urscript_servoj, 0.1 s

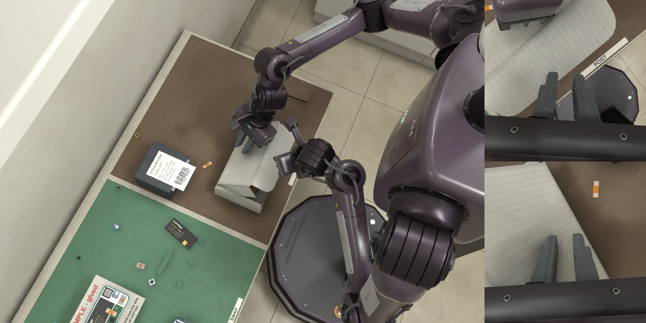R joints 43 29 -69 93 -62 -34 65, 443 -6 131, 15 31 -94, 91 -42 0, 16. L joints -10 16 -55 126 50 -84 -38, 316 2 193, 27 -24 -93, -70 -72 -1, 16. Torso joints 882. Base. Camera 296 472 1345, 10 -34 -94, -91 -41 5
servoj([0.7574, 0.5032, -1.2058, 1.6236, -1.0830, -0.5898, 1.1360]) # right
rq_move(219) # right
servoj([-0.1704, 0.2842, -0.9631, 2.1954, 0.8704, -1.4726, -0.6611]) # left
rq_move(218) # left
set_torso([0.882])
set_base([0.000, 0.000, 0.0000])

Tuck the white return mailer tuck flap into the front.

servoj([0.7563, 0.5029, -1.2071, 1.6231, -1.0815, -0.5916, 1.1344]) # right
rq_move(218) # right
servoj([-0.1715, 0.2634, -0.9399, 2.1853, 0.8397, -1.5008, -0.6696]) # left
set_base([0.000, 0.000, -0.0003])
